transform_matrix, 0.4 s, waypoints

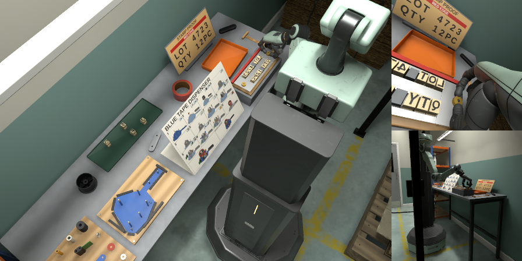R 563 348 937, 0 1 -100, 29 96 1, 5, tips 18 39 128, 28 73 131, 8 54 76, -14 52 68. Base. Camera -636 -61 2296, 40 30 -87, 56 -83 -2
matrix: -0.957 0.290 0.002 0.563 0.290 0.957 0.008 0.348 0.000 0.008 -1.000 0.937; gripper: 0.005; thumb: 0.018 0.039 0.128; index: 0.028 0.073 0.131; middle: 0.008 0.054 0.076; ring: -0.014 0.052 0.068
base: 0.000 0.000 0.000

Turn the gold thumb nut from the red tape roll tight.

matrix: -0.954 0.300 0.002 0.564 0.300 0.954 0.005 0.346 0.000 0.005 -1.000 0.935; gripper: 0.007; thumb: 0.020 0.037 0.128; index: 0.030 0.074 0.131; ring: -0.013 0.050 0.068
base: 0.000 0.000 0.001
